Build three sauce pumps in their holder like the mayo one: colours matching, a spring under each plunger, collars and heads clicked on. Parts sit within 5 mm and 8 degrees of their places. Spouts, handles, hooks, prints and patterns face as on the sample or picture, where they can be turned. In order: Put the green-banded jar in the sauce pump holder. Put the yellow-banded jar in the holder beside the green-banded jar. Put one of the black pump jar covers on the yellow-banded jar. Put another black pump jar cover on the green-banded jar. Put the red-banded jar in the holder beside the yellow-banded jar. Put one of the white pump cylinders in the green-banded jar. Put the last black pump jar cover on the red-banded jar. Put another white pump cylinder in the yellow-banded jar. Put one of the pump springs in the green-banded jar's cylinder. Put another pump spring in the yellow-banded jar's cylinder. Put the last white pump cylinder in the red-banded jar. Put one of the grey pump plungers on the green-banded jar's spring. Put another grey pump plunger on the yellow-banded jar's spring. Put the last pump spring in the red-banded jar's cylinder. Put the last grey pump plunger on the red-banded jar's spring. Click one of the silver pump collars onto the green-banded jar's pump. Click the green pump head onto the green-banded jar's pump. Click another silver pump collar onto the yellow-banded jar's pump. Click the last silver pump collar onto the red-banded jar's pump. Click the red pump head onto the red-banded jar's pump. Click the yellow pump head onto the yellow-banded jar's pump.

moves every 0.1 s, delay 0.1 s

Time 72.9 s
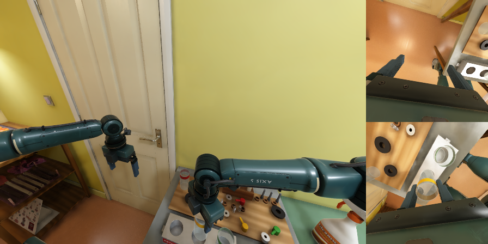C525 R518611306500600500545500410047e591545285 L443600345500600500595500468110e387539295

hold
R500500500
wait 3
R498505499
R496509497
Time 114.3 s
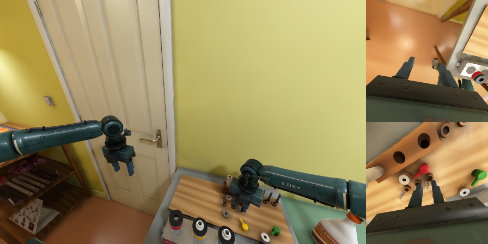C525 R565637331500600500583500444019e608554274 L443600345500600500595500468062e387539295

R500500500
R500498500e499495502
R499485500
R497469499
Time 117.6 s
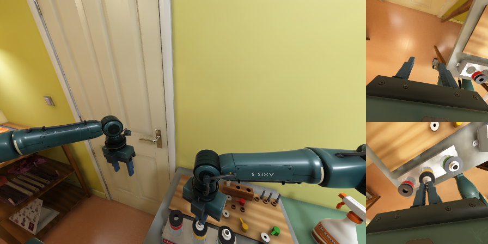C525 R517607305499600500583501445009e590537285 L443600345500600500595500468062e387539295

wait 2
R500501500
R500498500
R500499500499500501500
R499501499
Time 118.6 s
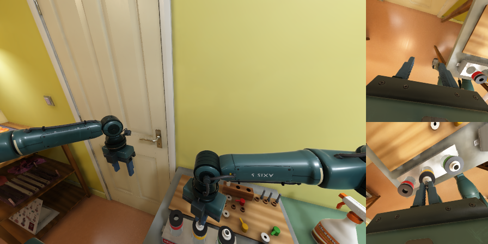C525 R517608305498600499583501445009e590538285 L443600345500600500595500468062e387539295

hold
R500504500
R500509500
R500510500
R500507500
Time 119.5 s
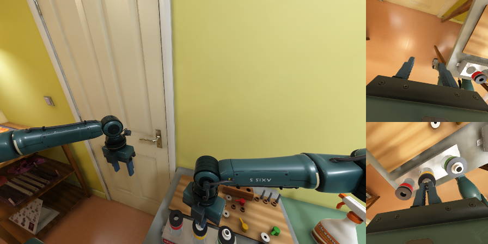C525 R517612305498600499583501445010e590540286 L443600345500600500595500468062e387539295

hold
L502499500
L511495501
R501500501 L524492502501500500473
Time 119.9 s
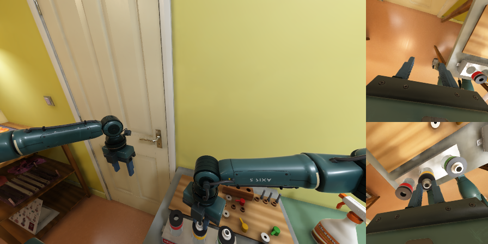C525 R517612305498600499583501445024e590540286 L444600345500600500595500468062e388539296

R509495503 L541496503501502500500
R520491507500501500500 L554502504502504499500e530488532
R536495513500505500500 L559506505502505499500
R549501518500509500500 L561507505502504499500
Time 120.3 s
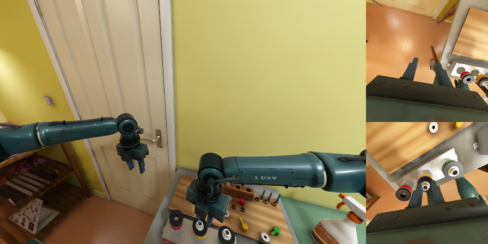C525 R521610306498600499583501444024e593539284 L459599346500600501594500465040e396536305

R555506520500510499500 L561508504502504499500
R556508521500510499500 L560507504502504499500e547496528
R556509520500510500500 L560508504502504499500e550497525
R556509520500509500500 L561508505502504499500e551500521
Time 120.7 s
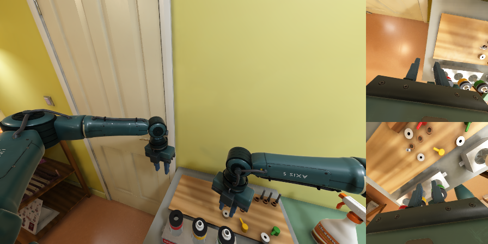C525 R547612316498600499573501432024e610540273 L489602348501600504591501459035e422533322

R555509520500508499500 L560508505502504498500e552503517
R554508520501509499500 L559508504502504498500
R555508521501509499500 L560507504502504499500
R556509521500509499500 L561508504502504499500
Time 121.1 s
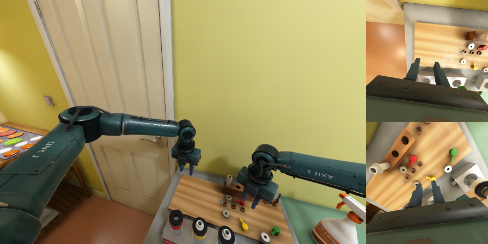C525 R571616325499600500563501423024e617543266 L515606350503600507589500453035e446536327

R555509520500509499500e505503494 L560508505502504499500e558509500
R554508520500510499500 L559508505502505498500e556508495
R554508520500511500500 L559508505502505498500
R553511519500510500500 L557509506503505499500
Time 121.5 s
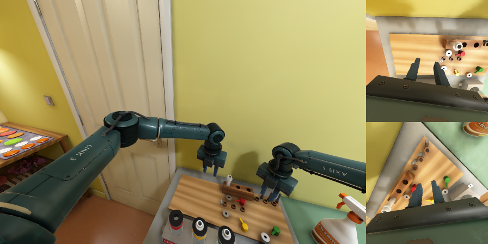C525 R592619332500600500553500415024e619544264 L538609351505600508586500449035e465539327

R542511515501506499500 L546510505502503499500
R529510511 L531510503
R514506506 L515506502
R504502503
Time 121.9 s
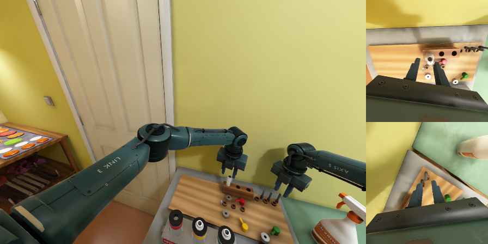C525 R611624339500600500545500411024e617549266 L558613352506599510583500445035e486545320

hold
hold
hold
hold
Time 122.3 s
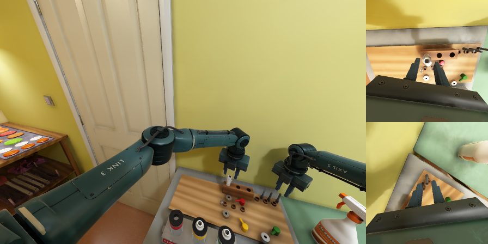C525 R612624340500600500545500411024e616549266 L559614353507599510583500445035e487546319

L500505502
L501510502
L501513501
L500511501500500500476
hold
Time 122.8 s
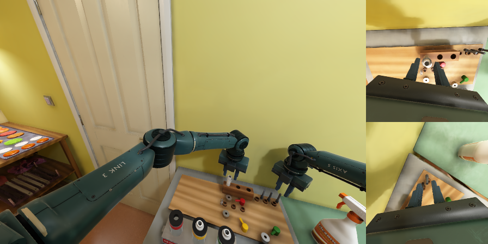C525 R612624340500600500545500411024e616549266 L560617353507599510583500445035e488548318

L500502500
hold
hold
R500500500
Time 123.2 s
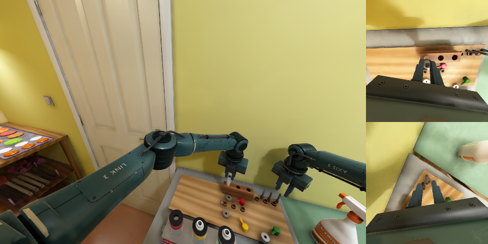C525 R612624340500600500545500411024e617549266 L560619353507599510583500445016e488549318

L500498500500500500494
L500485500
L500468500e496480503
L498452498e494471504
L493444495e487465505
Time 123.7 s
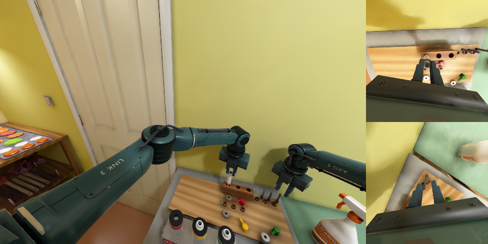C525 R612624339500600500545500411024e616549266 L559607353507599510583500445016e487542319

L481451487
L467465477
L456481470
L450492465
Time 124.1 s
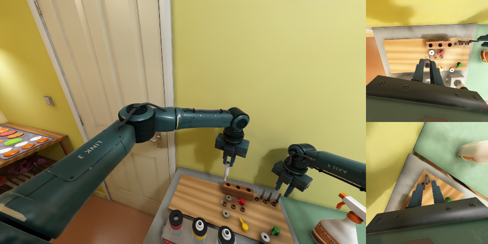C525 R612625339500600500545500411024e616549266 L549591346507599511583500445016e475531323

L448498463e445488505
L446499463e446487500
L446499463e448492497
L447499463e450495494
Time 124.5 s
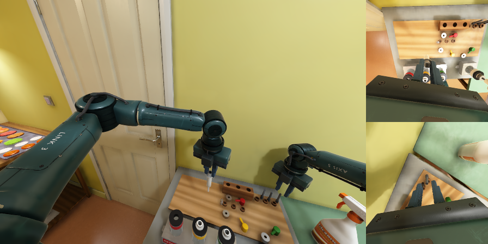C525 R612624339500600500545500411024e617549266 L524589329507599511583500445016e445524325

L447499463
L449499464
L457502470
L468506478
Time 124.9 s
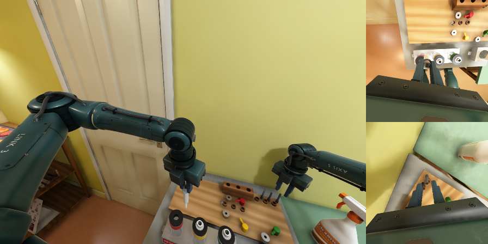C525 R612624340500600500545500411024e617549267 L502588314507599511583500445016e425524321

L483506488
hold
hold
hold
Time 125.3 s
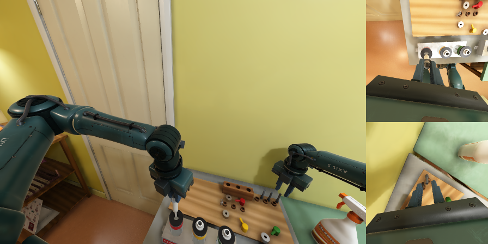C525 R612624339500600500545500411024e616549266 L498590311507599510583500445016e421525320

L500509501
L501518501501500501500
L501524501
L500527500500500500500e504510504
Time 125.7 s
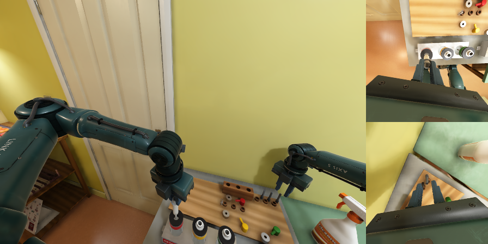C525 R612624339500600500545500411024e617549266 L498595311506599511583501445016e422527321

L500526500
L500523500
L500526500
L500528500
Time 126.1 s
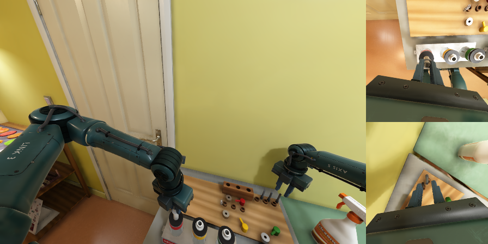C525 R612625340500600500545500411024e616549266 L498606311506599511583501445016e424532322

L500522500
L500514500
L500506500
L500502500
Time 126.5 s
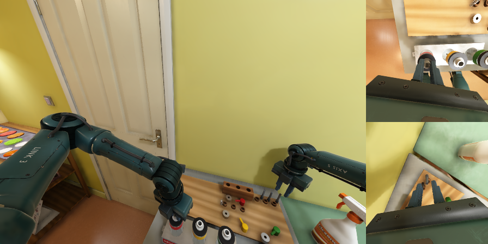C525 R612625339500600500545500411024e616549266 L498615311506599511583501445016e425538324

hold
hold
L500500500
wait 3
R500508500 L500500500500500500515
R501516500
R501518500
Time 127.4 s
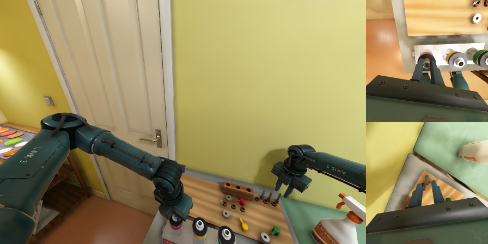C525 R612628339500600500545500411024e616551267 L498615311506599511583501445027e425538324

R501515501500501500482 L500498500
R500509500 L497485502
R500503500500500500500 L491472506
L474470515499497501500
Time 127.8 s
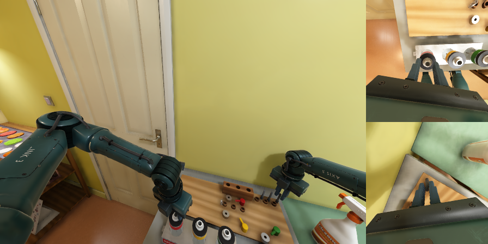C525 R612632340500600500544500410007e615553268 L496608313506599511583501445031e422535322

L457477525497494502500
L447486532497492502500
R500497500 L444492534497492502500e454504466
R499484499 L443495534496492502500e460504466
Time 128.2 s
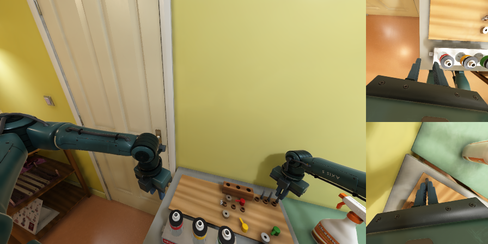C525 R612632340500600500545500410006e615553268 L479602323504600508588501453031e406534313

R497468498 L443495534496492502500
R486456493 L444495533497492501500
R473454486 L446496532497492502500
R459465478 L455500527498494502500
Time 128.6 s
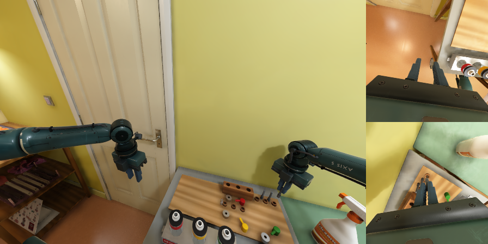C525 R608617337500600501545500410006e618547265 L454599338502600502593499463031e391537299

R449480472 L467504520499496501500
R445487469 L483504511
R443488468e500488499
R443488468e496488504 L500500500500500501500
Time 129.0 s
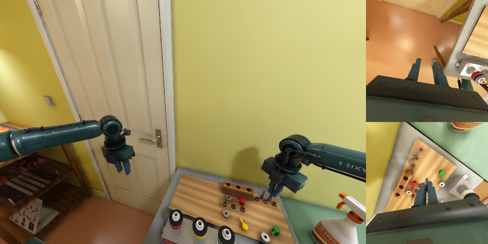C525 R586608326501600501545500410006e622540260 L443600345501600500595499468031e387539294

R443489469e493488507
R443488469e489491512
R443488469e485491516
R443488470
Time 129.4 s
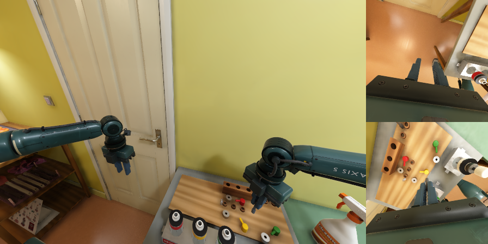C525 R561603312500600500544500410006e619535263 L443600345500600500595500468031e387539295

R446489471
R455494476
R467500482
R483503491
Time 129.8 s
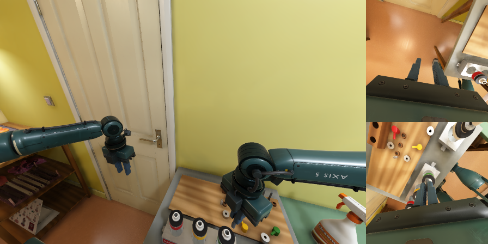C525 R540599301500600500545500410006e610531271 L443601345500600500595500468031e387539295

R495503497500500500500
R500502499
R500501500
hold
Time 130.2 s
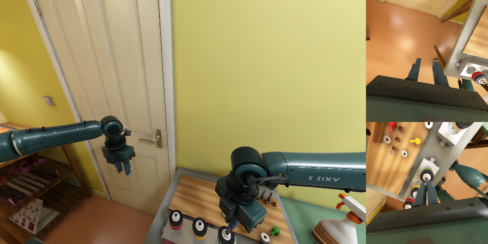C525 R537600299500600500544500410006e608532274 L443601345500600500595500468031e387539295

hold
R499504501
R499509501
R499512501
R500513500
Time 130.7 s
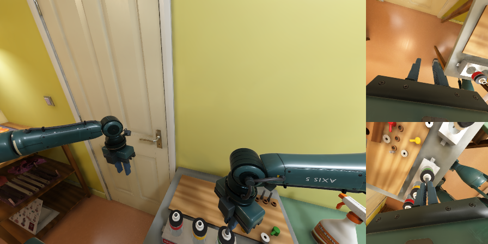C525 R537602299500600500544500410006e607533274 L443601345500600500595500468031e387539295

R500515500
R500516500
R500511500
hold
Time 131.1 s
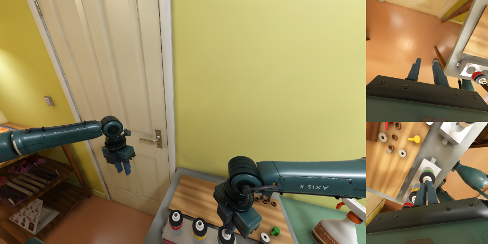C525 R537608299500600500544500410006e607536275 L443601345500600500595500468031e387539295

hold
hold
R501500500500500500515
hold
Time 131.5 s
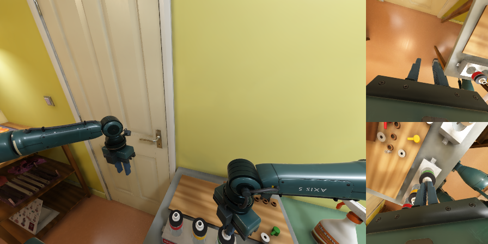C525 R537609299500600500544500410007e607537275 L443601345500600500595500468031e387539295

R500500501
hold
R503495503
R510487507
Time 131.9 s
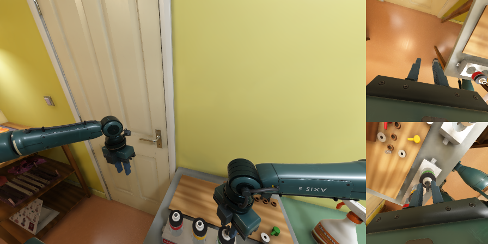C525 R537609299500600500545500410021e607537275 L443601345500600500595500468031e387539295

R523488517500502500504
R537498528500505500500e517498485
R545508534500506500500e517503485
R548513536500507500500
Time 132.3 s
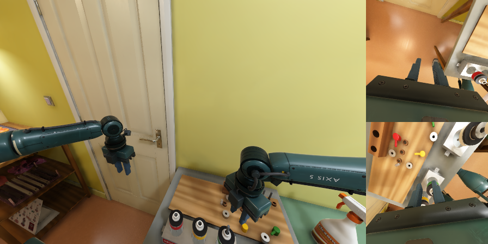C525 R552607311500600500539500408025e613535269 L443600345500600500595500468031e387539295

R547516535500507500500
R547517535500506500500
R548517536500506500500
R548517535500506500500
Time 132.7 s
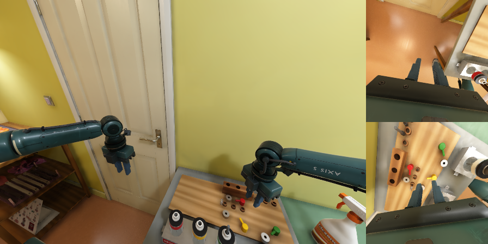C525 R570613324500600499531499405025e616539267 L443600345500600500595500468031e387539295

R547517535501506500500
R546518536501507499500
R540518532501506499500
R530516524
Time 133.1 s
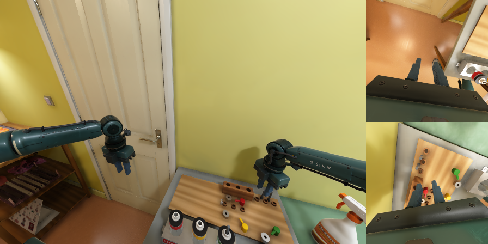C525 R591620339500600499521499402025e614545269 L443600345500600500595500468031e387539295

R518512515501501500500
hold
R500501502
hold
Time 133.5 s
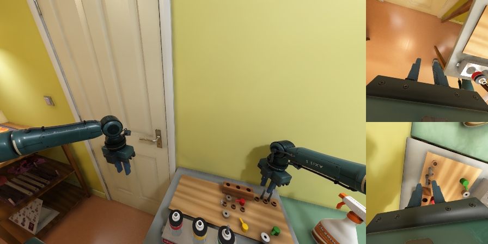C525 R597624344500600500520500402025e611550272 L443600345500600500595500468031e387539295

R500500500
R500504500
R500512500
R500517500
R500517500
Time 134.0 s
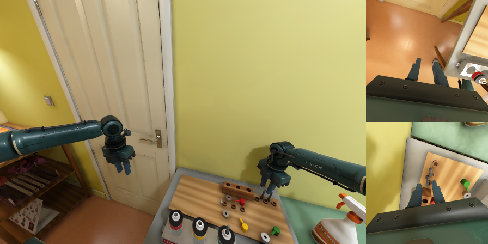C525 R597628344500600500520500402025e610552273 L443600345500600500595500468031e387539295

R500512500500500500481
hold
R499501500
hold
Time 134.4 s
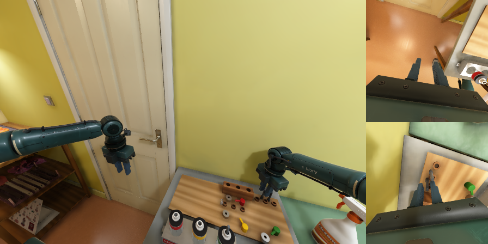C525 R597632344500600500520500402009e609554273 L443600345500600500595500468031e387539295

hold
hold
R500493500500500500497
R499480500500500500505
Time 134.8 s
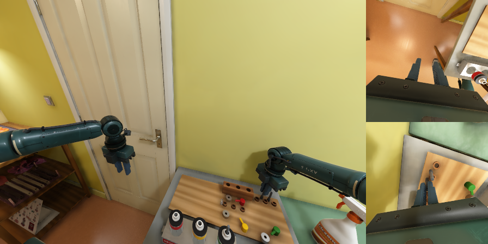C525 R597632344500600500520500402006e609554273 L443600345500600500595500468031e387539295

R494465498
R485455493e509471495 L500500500
R472458486
R459472479499500500500
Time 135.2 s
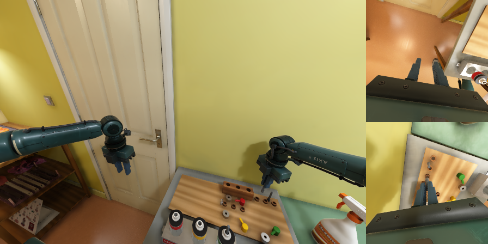C525 R593616342500600501520501402006e612546271 L443600345500600500595500468031e387539295

R451484475
R447488474
R446489474
R447489474
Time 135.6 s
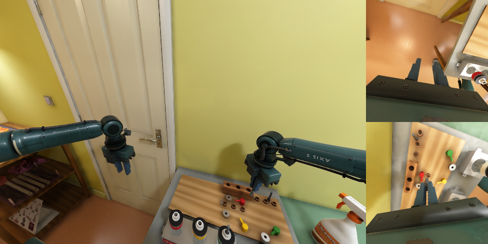C525 R568608330500600500520500402006e613538270 L443600345500600500595500468031e387539295

R447489474
R448489474
R447490474
R447489474
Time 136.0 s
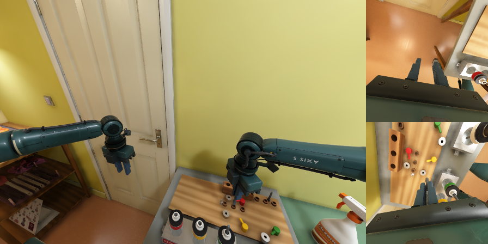C525 R545603319500600500520500402006e606534275 L443600345500600500595500468031e387539295

R447489474e471487517
R448490475500500500500e468488517
R454493477
R465498482
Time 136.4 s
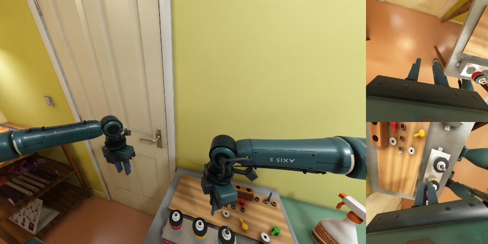C525 R525599309500600500520500402006e597530281 L443600345500600500595500468031e387539295

R479502489
R491504496
hold
hold
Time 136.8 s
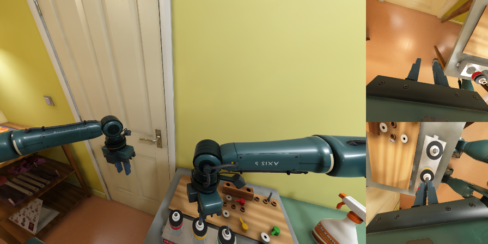C525 R517600305500600500520500402006e589530284 L443600345500600500595500468031e387539295

hold
R500501500
hold
R500502500
R499506500
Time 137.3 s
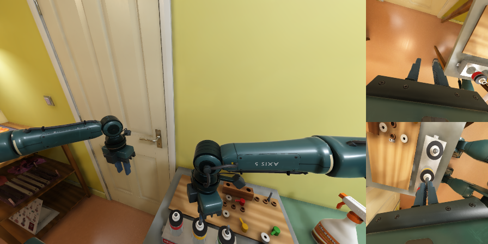C525 R518600305500600500520500402006e589531285 L443600345500600500595500468031e387539295

R499510500
R499512500
R500514500
R500516500
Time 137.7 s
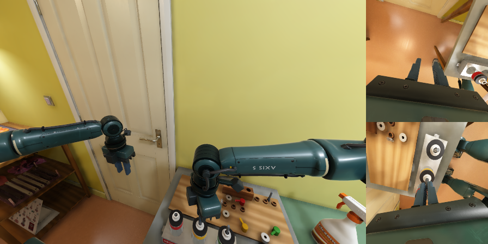C525 R517604305500600500520500402006e589532285 L443600345500600500595500468031e387539295

R500514500
R500508500
hold
hold
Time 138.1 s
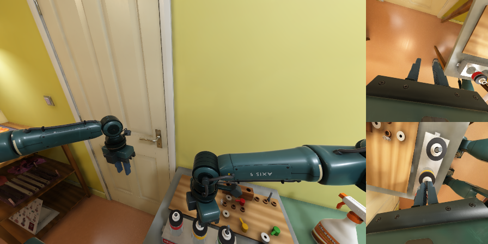C525 R517609305500600500520500402006e588535286 L443600345500600500595500468031e387539295

hold
R500501500500500500515
hold
hold
hold
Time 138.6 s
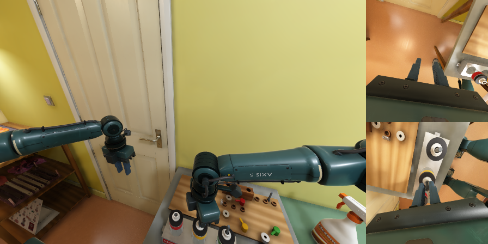C525 R517609305500600500520500402017e588535286 L443600345500600500595500468031e387539295

L507499500
L519497499
R504493501 L535500498500500500497e517491521
R510480504 L550508497e526490530
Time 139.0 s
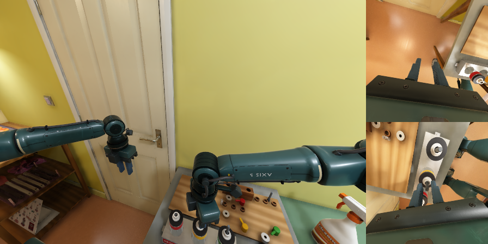C525 R517609305500600500520500402021e588535286 L446600345500600500595500468031e389538297

R524478511500499500504 L559515496e537492537
R544489519500496500500 L561519496e542497537
R556502524500494500500 L562519496e546500535
R559511525500494500500 L561519496e548502531
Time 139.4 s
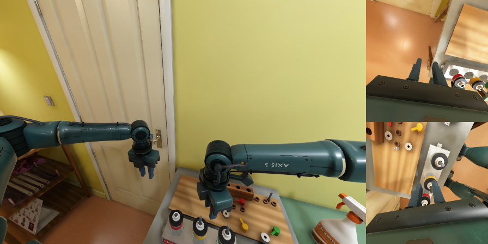C525 R528602310500600500522500403025e597532281 L470605343499600500595501468028e404535312

R559516524500495500500 L561520496e552505528
R558517524500495500500 L561520496e555508524
R558517525500495500500 L561519496e556510519
R558517525500495500500 L561519496e557513514
